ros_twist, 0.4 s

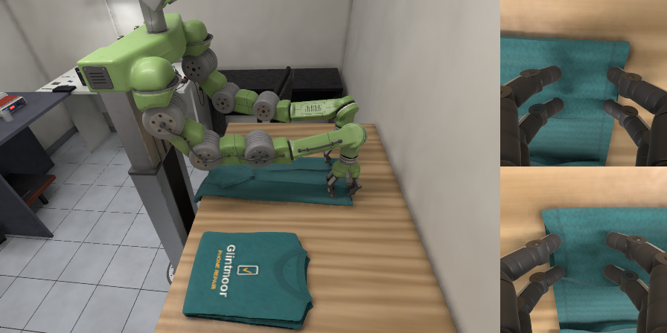R 643 -98 39, -1 0 -100, -100 2 1, 42, tips 18 -29 147, 18 29 146, -18 29 147, -18 -29 147. L 648 88 37, 0 0 -100, 100 -2 0, 42, tips 19 29 147, 18 -29 146, -18 -29 147, -18 29 146. Base. Camera 432 -873 809, -13 76 -64, 99 11 -7

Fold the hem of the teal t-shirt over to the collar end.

right_twist: {linear: {x: 0.009, y: 0.004, z: -0.039}, angular: {x: 0.00, y: 0.00, z: 0.00}}
right_gripper: {position: 0.042}
right_thumb: {thumb_x: 0.000, thumb_y: 0.000, thumb_z: 0.000}
right_index: {index_x: 0.000, index_y: 0.000, index_z: 0.000}
right_middle: {middle_x: 0.000, middle_y: 0.000, middle_z: 0.000}
right_ring: {ring_x: 0.000, ring_y: 0.000, ring_z: 0.000}
left_twist: {linear: {x: 0.012, y: -0.005, z: -0.038}, angular: {x: 0.00, y: 0.00, z: 0.00}}
left_gripper: {position: 0.042}
left_thumb: {thumb_x: 0.000, thumb_y: 0.000, thumb_z: 0.000}
left_index: {index_x: 0.000, index_y: 0.000, index_z: 0.000}
left_middle: {middle_x: 0.000, middle_y: 0.000, middle_z: 0.000}
left_ring: {ring_x: 0.000, ring_y: 0.000, ring_z: 0.000}
cmd_vel: {linear: {x: 0.000, y: 0.000}, angular: {z: 0.000}}
